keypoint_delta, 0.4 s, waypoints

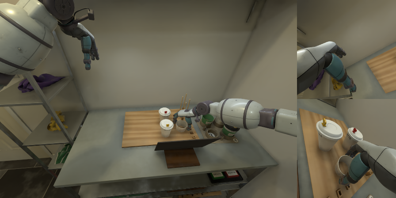R 255 687 617, 1 100 -1, -73 1 68, 90, tips 21 3 153, 34 113 154, 9 113 155. L -277 185 575, 0 100 0, 12 0 -99, 119, tips 22 14 152, 30 -130 154, 6 -130 154. Base. Camera 747, 0 58 81, 100 0 0

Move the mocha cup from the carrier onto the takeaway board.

R511423490509501488500501520t500493500i500506500m500507500 L500500500 B500500500
